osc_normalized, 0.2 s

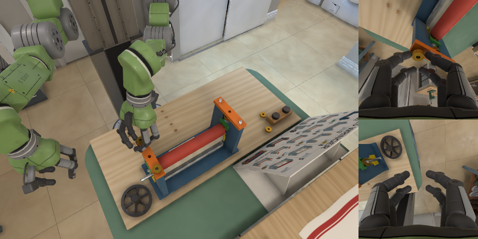R 517 -357 263, 0 1 -100, -20 -98 -1, 33, tips 18 -25 147, 18 24 146, -18 24 147, -18 -24 146. L 532 -149 238, 18 -30 -94, 86 51 0, 26, tips 18 21 146, 18 -21 146, -18 -11 143, -18 10 143. Base. Camera 851 -181 800, -48 26 -83, 51 86 -3

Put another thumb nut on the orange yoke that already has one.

[0.000, 0.000, 0.000, 0.000, 0.000, 0.000, 0.49, 0.000, 0.000, 0.000, 0.000, 0.000, 0.000, 0.000, 0.000, 0.000, 0.000, 0.000, 0.000, 0.000, 0.000, 0.000, 0.000, 0.000, 0.000, 0.41, 0.000, 0.013, 0.000, 0.000, -0.019, 0.000, 0.000, -0.054, 0.013, 0.000, 0.063, 0.013, 0.000, 0.000, 0.000]
